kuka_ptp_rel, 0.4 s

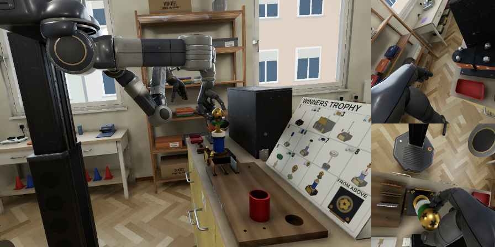R joints -9 88 -84 59 85 -94 -84, 500 76 220, 54 -28 -80, -70 37 -60, 54, tips 15 12 124, 24 82 126, 7 81 125, -10 40 66, -21 39 60. L joints 8 39 34 123 -24 -115 -17, 375 430 260, 0 0 -100, -72 -69 1, 96, tips 15 12 123, 21 -106 124, 4 -106 125, -13 -107 122, -28 -104 102. Torso joints 711. Base. Camera 287 -770 361, 9 98 -20, 99 -11 -7

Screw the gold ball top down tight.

R: PTP_REL {A1 6.31, A2 -0.14, A3 -0.25, A4 8.73, A5 0.84, A6 -0.45, A7 -45.64}
R: GRIP(50.9)
R: SET_thumb({thumb_x -0.1, thumb_y 2.9, thumb_z 0.0})
R: SET_index({index_x 0.0, index_y -3.2, index_z -1.0})
R: SET_middle({middle_x 0.0, middle_y -2.8, middle_z 0.0})
L: PTP_REL {A1 0.16, A2 0.15, A3 -0.14, A4 -0.05, A5 -0.02, A6 -0.13, A7 -0.04}
